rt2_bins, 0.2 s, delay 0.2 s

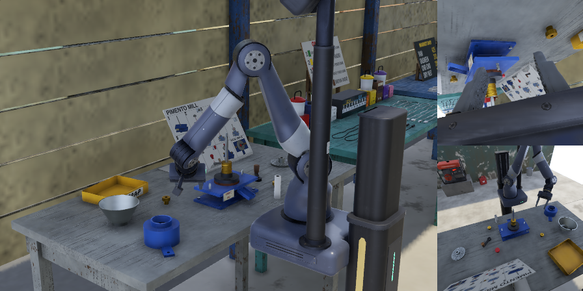R 412 153 140, 44 -55 -71, 78 62 0, 60. Base. Camera -798 1441 817, 62 -73 -29, -77 -64 -1

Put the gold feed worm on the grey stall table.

0 138 93 133 127 127 98 115 128 128 128
